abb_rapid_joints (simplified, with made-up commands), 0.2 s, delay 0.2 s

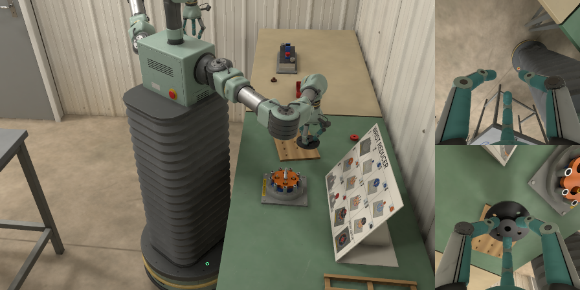R joints 100 109 -102 128 -129 109 31, 229 -510 991, 1 0 -100, -68 73 -1, 33, tips 0 -24 146, 21 13 146, -22 12 146. L joints 142 52 -119 124 -90 104 -46, 355 250 1196, 0 0 -100, 23 -97 0, 45, tips 0 31 147, 27 -15 147, -27 -15 147. Torso joints 427. Base. Camera -998 -1204 1965, 58 57 -59, 68 -73 -4
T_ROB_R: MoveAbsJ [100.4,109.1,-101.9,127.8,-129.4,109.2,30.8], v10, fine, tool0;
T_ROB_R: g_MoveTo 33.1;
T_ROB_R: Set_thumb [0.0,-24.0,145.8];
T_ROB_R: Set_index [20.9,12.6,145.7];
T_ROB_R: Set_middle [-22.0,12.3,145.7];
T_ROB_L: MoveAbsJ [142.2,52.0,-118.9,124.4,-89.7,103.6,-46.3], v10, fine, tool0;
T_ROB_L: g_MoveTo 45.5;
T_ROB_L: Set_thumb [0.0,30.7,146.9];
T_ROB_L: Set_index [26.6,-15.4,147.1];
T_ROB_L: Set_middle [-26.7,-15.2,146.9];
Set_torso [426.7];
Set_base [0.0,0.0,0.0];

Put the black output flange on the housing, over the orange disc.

T_ROB_R: MoveAbsJ [95.5,128.4,-92.1,133.8,-129.4,114.7,15.5], v400, fine, tool0;
T_ROB_R: g_MoveTo 18.5;
T_ROB_R: Set_thumb [0.0,-8.4,138.7];
T_ROB_R: Set_index [1.2,0.6,135.7];
T_ROB_R: Set_middle [-2.1,1.4,135.9];
T_ROB_L: MoveAbsJ [141.9,52.0,-119.0,124.5,-89.9,103.3,-46.1], v10, fine, tool0;
T_ROB_L: g_MoveTo 45.3;
T_ROB_L: Set_thumb [0.0,30.8,146.9];
T_ROB_L: Set_index [26.7,-15.6,147.1];
T_ROB_L: Set_middle [-26.8,-14.6,146.8];
Set_torso [428.5];
